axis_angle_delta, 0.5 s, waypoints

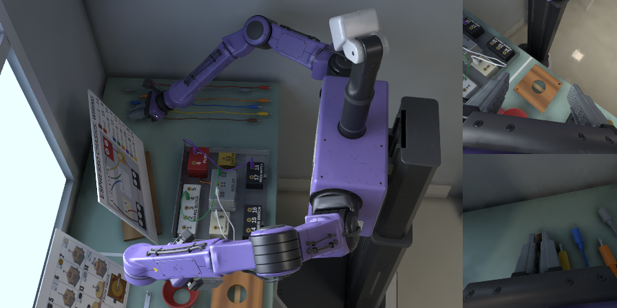R 739 -281 18, 85 8 -53, 9 -100 0, 10. L 361 323 249, -59 -39 -71, -55 83 0, 94. Base. Camera 164 906 1624, 11 -55 -83, -99 -15 -3

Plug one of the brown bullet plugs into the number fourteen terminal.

right position: -1.7 2.2 4.5; rotation: -0.47 0.88 0.04 0.1; gripper: 0.0
left position: 0.0 0.0 0.0; rotation: 0.72 0.39 -0.57 0.3
base: 0.0 0.0 0.0
